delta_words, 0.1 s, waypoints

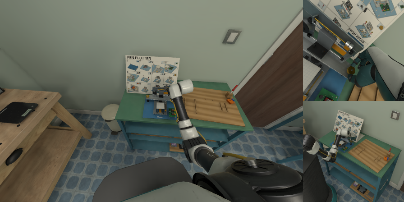R 175 580 530, 0 100 -1, 2 1 100, 9, tips 13 31 124, 17 64 125, 6 45 80, -10 41 72, -21 39 64. Base. Head -15 48. Camera 655, 0 76 65, 100 -1 0

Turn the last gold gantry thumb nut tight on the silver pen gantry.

R up 1 tipnear 1 tipleft 1 open 5t504496500i497505500m500500500r500500499l500500500 B500500499 E501500
